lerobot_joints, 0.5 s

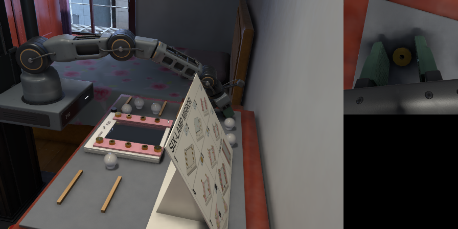R joints -12 74 41 13 33 158, 773 173 32, 51 23 -83, 42 -91 0, 37. Torso joints 440. Base. Camera 716 -966 599, -13 87 -47, 98 18 6
{"j1.pos": -11.8, "j2.pos": 73.9, "j3.pos": 41.0, "j4.pos": 13.2, "j5.pos": 32.6, "j6.pos": 157.7, "grip.pos": 40, "t1.pos": 440.1, "forward.pos": 0.0, "left.pos": 0.0, "turn_left.pos": 0.0}

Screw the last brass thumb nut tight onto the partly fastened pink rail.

{"j1.pos": -11.9, "j2.pos": 74.8, "j3.pos": 39.5, "j4.pos": 13.0, "j5.pos": 33.1, "j6.pos": 158.0, "grip.pos": 15, "t1.pos": 440.1, "forward.pos": 0.0, "left.pos": 0.0, "turn_left.pos": 0.0}
